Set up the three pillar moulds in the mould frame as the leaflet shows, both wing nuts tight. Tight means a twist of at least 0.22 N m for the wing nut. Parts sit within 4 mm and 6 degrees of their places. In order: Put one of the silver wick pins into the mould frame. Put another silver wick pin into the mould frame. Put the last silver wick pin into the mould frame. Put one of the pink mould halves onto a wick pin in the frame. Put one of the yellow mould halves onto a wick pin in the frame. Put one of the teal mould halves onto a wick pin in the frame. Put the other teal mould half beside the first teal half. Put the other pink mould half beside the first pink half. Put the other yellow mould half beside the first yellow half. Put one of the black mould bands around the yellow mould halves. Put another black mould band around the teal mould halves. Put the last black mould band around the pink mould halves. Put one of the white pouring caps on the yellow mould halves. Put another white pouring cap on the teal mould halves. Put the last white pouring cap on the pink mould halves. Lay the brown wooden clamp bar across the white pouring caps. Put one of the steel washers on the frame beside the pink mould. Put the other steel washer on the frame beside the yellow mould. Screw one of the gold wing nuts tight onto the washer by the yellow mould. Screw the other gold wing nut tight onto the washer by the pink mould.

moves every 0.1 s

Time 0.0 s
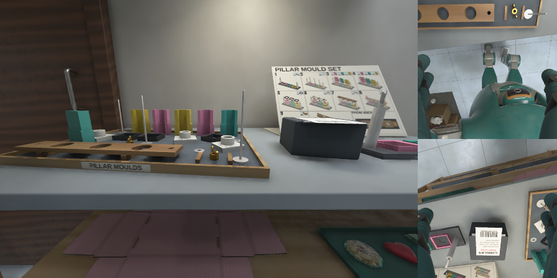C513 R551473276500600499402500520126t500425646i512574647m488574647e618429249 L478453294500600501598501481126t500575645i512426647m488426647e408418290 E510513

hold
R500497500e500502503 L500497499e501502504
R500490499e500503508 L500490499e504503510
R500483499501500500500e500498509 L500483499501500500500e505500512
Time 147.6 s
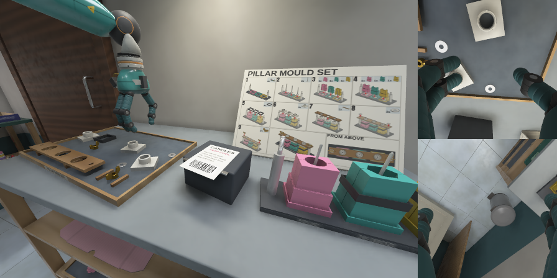C522 R598477211500600499460501592126t500425646i512574647m488574647e601443142 L446529354500600500540500592062t500540646i512461647m488461647e390449310 E540522

L445510528
L445511528501501500500
L445511528501501500500
L444511527
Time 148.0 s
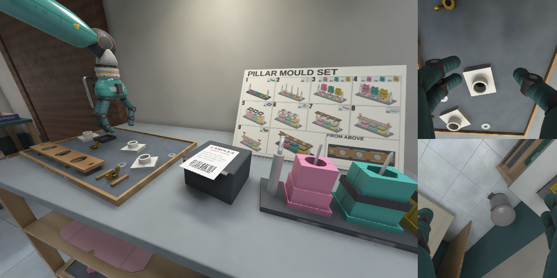C522 R598477211500600499460501592126t500425646i512574647m488574647e601443142 L422534367500600500541500591062t500540646i512461647m488461647e387448307 E540522

L446511527
L451511525500501500500
L459510521
L472509513501501501500
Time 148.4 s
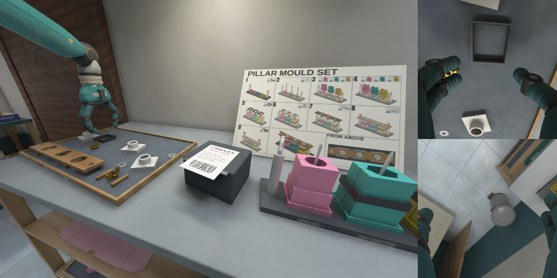C522 R598477211500600499460501592126t500425646i512574647m488574647e601443142 L401538378500600499542501591062t500540646i512461647m488461647e389452310 E540522

L485508507
L494505503
hold
hold
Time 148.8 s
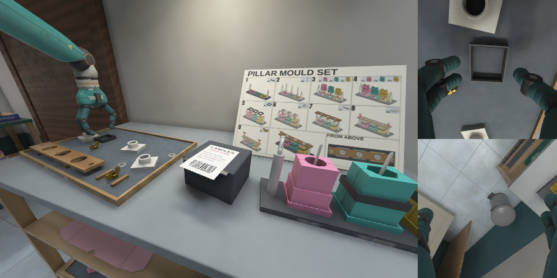C522 R598477211500600499460501592126t500425646i512574647m488574647e601443142 L397541380500600500543500590062t500540646i512461647m488461647e390454311 E540522

hold
L502508500
L503516499
L502519499
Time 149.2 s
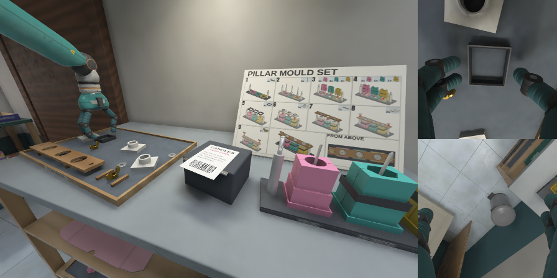C522 R598477211500600499460501592126t500425646i512574647m488574647e601443142 L397545380499600500542500591062t500540646i512461647m488461647e391455312 E540522

L500516500
L500510500
hold
hold
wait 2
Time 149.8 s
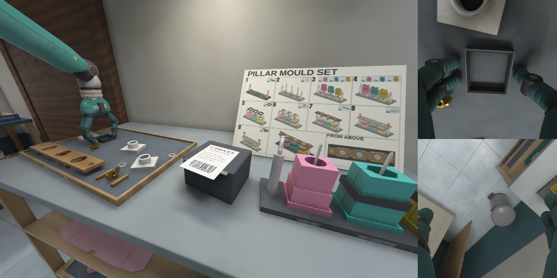C522 R598477211500600499460501592126t500425646i512574647m488574647e601443142 L397549380499600500543500591062t500540646i512461647m488461647e391457313 E540522

L500501500500501499500t500492500i500509500m500508500
Lt500488500i500512500m500512500
L500502501t500488500m500512500
Li500508500
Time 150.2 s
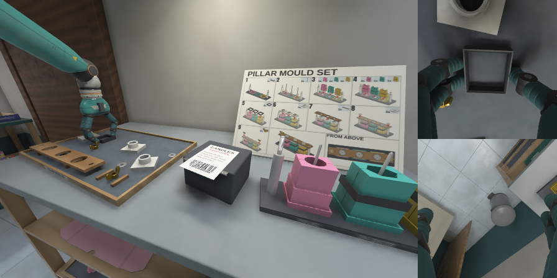C522 R598477211500600499460501592126t500425646i512574647m488574647e601443142 L397549380500600500543500590049t500533646i512467648m488467648e391457313 E540522

Lt500497499i500502499m500503499
L501501501t500493498i500505498m500506498
L501494501t500491497i500507498m500508498
L501485500
L506481496t500490498i500508499m500509499
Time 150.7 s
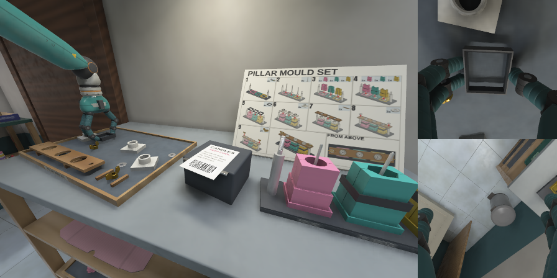C522 R598477211500600499460501592126t500425646i512574647m488574647e601443142 L398546380500600500543500590049t500533645i512467647m488467647e391456312 E540522

L514482492
L529483485
L544483478
L552484472499499500500
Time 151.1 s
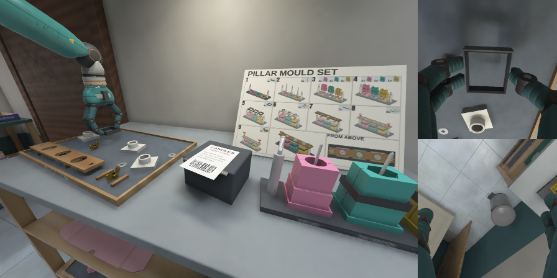C522 R598477211500600499460501592126t500425646i512574647m488574647e601443142 L410538373500600500543500590048t500533645i512467647m488468647e388450308 E540522

L555485471
L556486471500499499500
L557487471500499499500
L556487470499499500500
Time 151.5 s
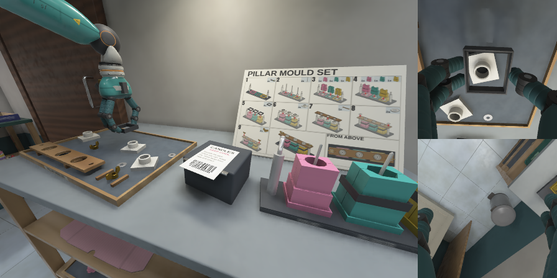C522 R598477211500600499460501592126t500425646i512574647m488574647e601443142 L434532360500600501542499591048t500533646i512467647m488468647e388447307 E540522

L556487470499499500500
L556487470499498499500
L557487470
Re500500501 L557487471e524509522
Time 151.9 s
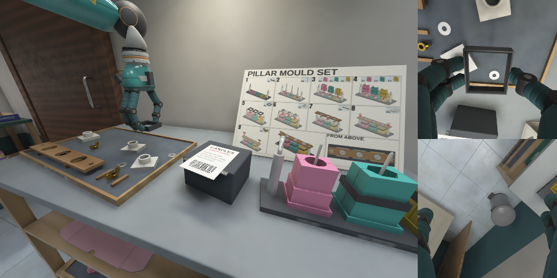C522 R598477211500600499460501592126t500425646i512574647m488574647e601443142 L459526346500600500540499592048t500533646i512467647m488468647e393451313 E540522

L557487470499499500500e532508525
L556487470
L556487470
L556487470499499499500
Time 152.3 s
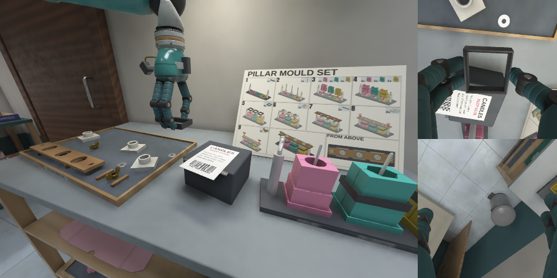C522 R598477211500600499460501592126t500425646i512574647m488574647e601443142 L483520332500600500540500592048t500533646i512467647m488468647e409455324 E540522

L556487470
L556487470500499500500
L557487470500499500500e560501512
L557487470
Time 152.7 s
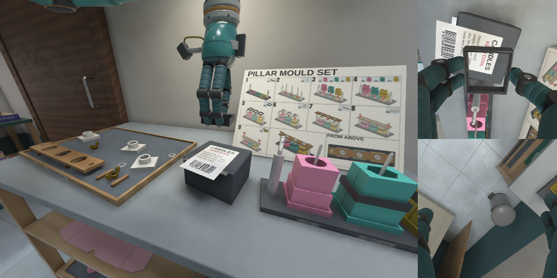C522 R598477211500600499460501592126t500425646i512574647m488574647e601443142 L508514319500600500538500592048t500533646i512467647m488468647e434458331 E540522

L556487471499499500500
L556490470
L555492471500499499500
L548498474
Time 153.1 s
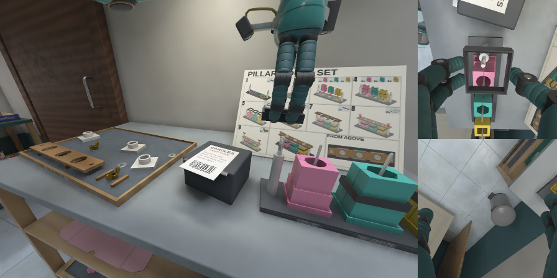C522 R598477211500600499460501592126t500425646i512574647m488574647e601443142 L533509305500600500537500593048t500533646i512467647m488468647e462457329 E540522

L539506479500499499500
L524518487
L510527495
L502531499
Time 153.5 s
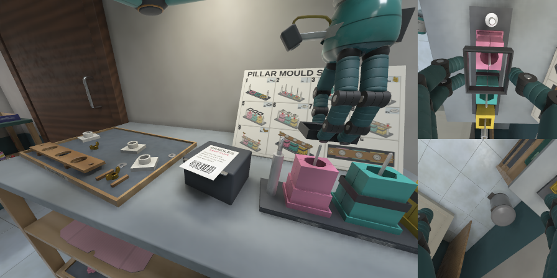C522 R598477211500600499460501592126t500425646i512574647m488574647e601443142 L544516299500600500536500593048t500533646i512467647m488468647e474461325 E540522

L500528500
L500517499
L500506499
hold
